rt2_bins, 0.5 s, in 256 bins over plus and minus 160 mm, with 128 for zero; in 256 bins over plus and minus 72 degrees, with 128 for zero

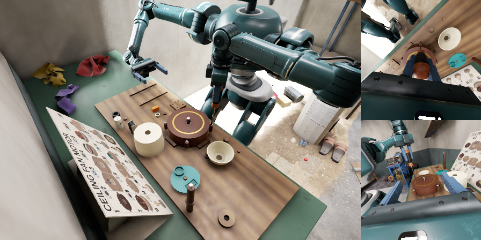R 382 -174 1010, 3 100 1, 100 -3 0, 100. L 318 115 1040, 1 -2 -100, 81 58 0, 29. Base. Camera 784 460 1485, -46 -54 -71, -75 66 -1

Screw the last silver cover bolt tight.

0 128 128 128 128 128 128 24 128 128 136 128 128 176 255 128 128 128
